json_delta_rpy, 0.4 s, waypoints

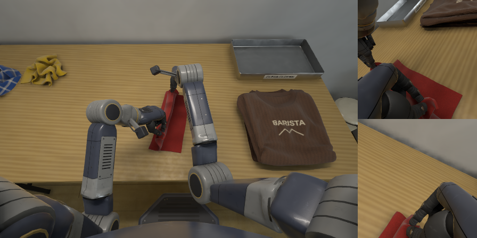R 589 28 903, 4 25 -97, 100 -5 3, 0, tips 16 31 124, 18 46 124, 7 45 63, -10 43 56, -22 42 51. L 379 66 904, -16 -19 -97, -74 67 -1, 0, tips 17 -38 124, 16 -54 126, 6 -45 63, -10 -43 56, -22 -41 51. Base. Head 0 60. Camera 100 1 1483, 50 0 -87, 0 -100 0

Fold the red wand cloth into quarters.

{"right": {"position": {"x": 0.6, "y": -0.6, "z": 1.4}, "thumb": {"thumb_x": 5.1, "thumb_y": 38.9, "thumb_z": -19.1}, "index": {"index_x": 8.1, "index_y": -34.6, "index_z": -24.2}, "middle": {"middle_x": 0.0, "middle_y": 0.1, "middle_z": 0.0}, "ring": {"ring_x": -0.1, "ring_y": 0.3, "ring_z": -0.2}, "little": {"little_x": 0.5, "little_y": -0.2, "little_z": 0.1}}, "left": {"position": {"x": -0.1, "y": 0.8, "z": 0.7}, "rotation": {"roll": 0.1, "pitch": 0.1, "yaw": 0.0}, "thumb": {"thumb_x": 3.3, "thumb_y": -34.8, "thumb_z": -19.2}, "index": {"index_x": 8.0, "index_y": 37.0, "index_z": -23.5}, "middle": {"middle_x": -0.1, "middle_y": 0.3, "middle_z": 0.5}, "ring": {"ring_x": -0.3, "ring_y": 0.5, "ring_z": 0.3}, "little": {"little_x": 0.7, "little_y": 0.8, "little_z": 0.7}}, "base": {"forward": 0.0, "left": -0.2, "turn_left": 0.0}, "head": {"pan": -0.1, "tilt": 0.0}}
